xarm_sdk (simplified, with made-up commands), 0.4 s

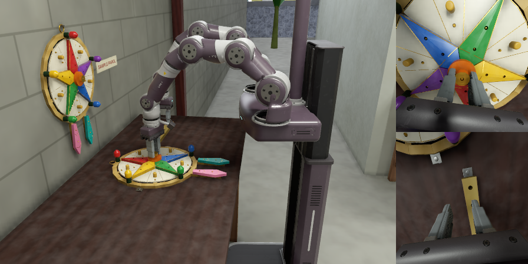R 507 -240 94, 0 0 -100, 99 -14 0, 39. L 506 49 64, 0 -1 -100, 47 88 0, 27. Base. Camera 254 1251 642, 5 -93 -37, -100 -5 -2
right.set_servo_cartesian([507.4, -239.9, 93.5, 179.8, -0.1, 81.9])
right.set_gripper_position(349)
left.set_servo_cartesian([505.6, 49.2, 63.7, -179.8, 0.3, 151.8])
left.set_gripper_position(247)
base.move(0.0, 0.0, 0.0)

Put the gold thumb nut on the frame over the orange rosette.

right.set_servo_cartesian([507.4, -239.9, 93.5, 179.9, 0.0, 81.9])
left.set_servo_cartesian([505.3, 49.3, 62.7, -180.5, 0.1, 101.4])
left.set_gripper_position(194)
base.move(0.1, 0.0, 0.0)
